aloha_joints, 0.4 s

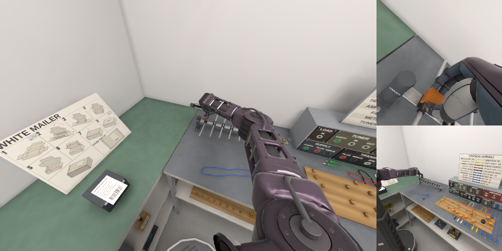R joints 73 48 -79 56 47 -65 67, 622 -436 957, 0 0 -100, 64 -77 0, 18, tips 13 24 104, 20 55 105, 5 54 105, -9 35 47, -18 35 43. Torso joints 725. Base. Head -28 42. Camera 125 -43 1453, 65 -35 -67, -47 -88 0
[1.274, 0.839, -1.377, 0.977, 0.826, -1.128, 1.178, 0.22, 0.013, 0.024, 0.104, 0.020, 0.055, 0.105, 0.005, 0.054, 0.105, -0.009, 0.035, 0.047, -0.018, 0.035, 0.043, 0.725, 0.000, 0.000, 0.000, -0.490, 0.734]

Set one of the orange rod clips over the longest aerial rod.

[1.249, 0.824, -1.375, 0.949, 0.817, -1.098, 1.183, 0.04, 0.014, 0.032, 0.102, 0.019, 0.051, 0.104, 0.005, 0.050, 0.104, -0.009, 0.034, 0.048, -0.018, 0.035, 0.043, 0.725, 0.000, 0.000, 0.000, -0.487, 0.734]
